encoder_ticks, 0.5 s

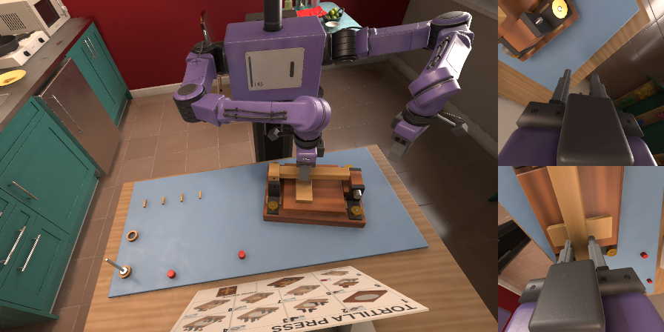R joints 92 6 96 77 51 117 129, 494 64 142, 0 1 -100, 99 -11 0, 29. L joints 131 69 56 110 -41 -109 -68, 463 335 169, 0 0 -100, -65 76 0, 38. Torso joints 767. Base. Camera 950 -42 709, -65 -8 -76, -1 100 -9
3089,2113,3140,2929,2625,3384,3514,29,3537,2836,2680,3297,1581,807,1276,38,767,0,0,2048

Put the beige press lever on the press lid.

3088,2113,3138,2930,2623,3382,3515,0,3538,2836,2680,3297,1582,807,1276,38,767,0,0,2048
